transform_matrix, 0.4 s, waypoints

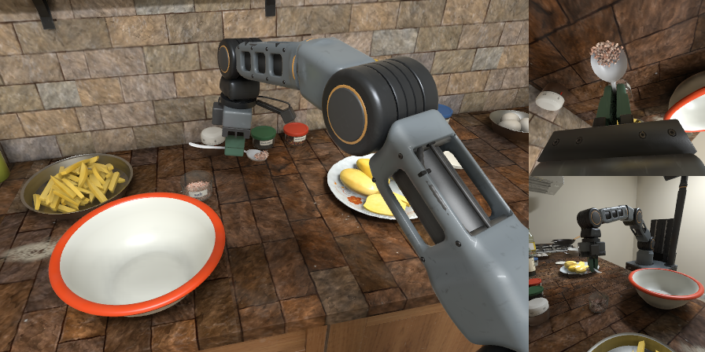R 632 209 121, 2 12 -99, -99 17 0, 5. Camera -62 287 526, 81 -16 -57, -21 -98 -1
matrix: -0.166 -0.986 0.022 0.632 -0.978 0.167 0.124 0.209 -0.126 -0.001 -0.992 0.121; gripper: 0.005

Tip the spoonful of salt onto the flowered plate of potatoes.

matrix: -0.172 -0.985 0.022 0.615 -0.979 0.173 0.109 0.108 -0.111 -0.003 -0.994 0.124; gripper: 0.000
